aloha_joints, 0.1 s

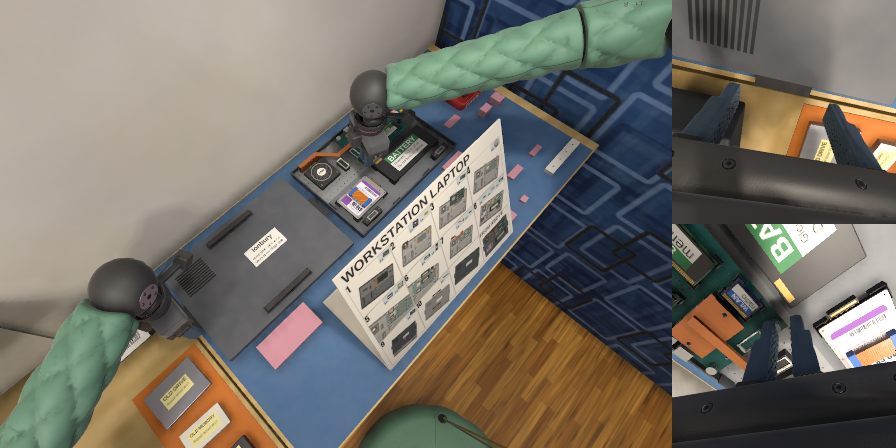R joints 80 62 -104 101 80 -68 156, 732 -421 44, 0 1 -100, -92 40 0, 13. L joints 60 38 -76 104 66 -90 -27, 730 115 67, 0 0 -100, -100 0 0, 80. Torso joints 801. Base. Camera 401 -6 793, 31 -29 -90, -71 -70 -2
[1.053, 0.664, -1.333, 1.818, 1.148, -1.570, -0.467, 0.73, 1.398, 1.074, -1.822, 1.762, 1.400, -1.182, 2.715, 0.12, 0.801, 0.000, 0.000, 0.000]

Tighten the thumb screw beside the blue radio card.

[1.053, 0.664, -1.333, 1.818, 1.148, -1.570, -0.467, 0.73, 1.400, 1.076, -1.820, 1.765, 1.401, -1.187, 2.714, 0.12, 0.801, 0.000, 0.000, 0.000]
